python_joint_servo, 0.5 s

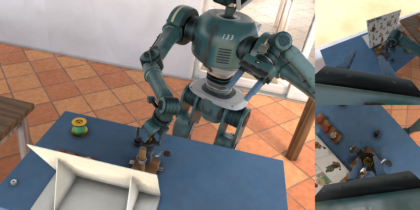R joints 75 -12 -80 45 -121 110 148, 516 6 159, -5 -40 -92, -100 8 1, 33. L joints 59 70 -17 137 -98 95 41, 398 267 435, 69 -18 -70, -25 -97 -1, 68. Torso joints 480. Base. Camera 1300 605 970, -67 -49 -56, -63 77 9
right.servo_j([1.311, -0.203, -1.389, 0.786, -2.116, 1.916, 2.588])
right.gripper.move(0.033)
left.servo_j([1.034, 1.221, -0.294, 2.388, -1.711, 1.660, 0.717])
left.gripper.move(0.068)
torso.move(0.480)
base.move(0.000, 0.000, 0.000)

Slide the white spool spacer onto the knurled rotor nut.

right.servo_j([1.477, -0.180, -1.447, 0.839, -1.925, 1.984, 2.618])
right.gripper.move(0.044)
left.servo_j([1.022, 1.227, -0.290, 2.392, -1.715, 1.651, 0.717])
torso.move(0.482)
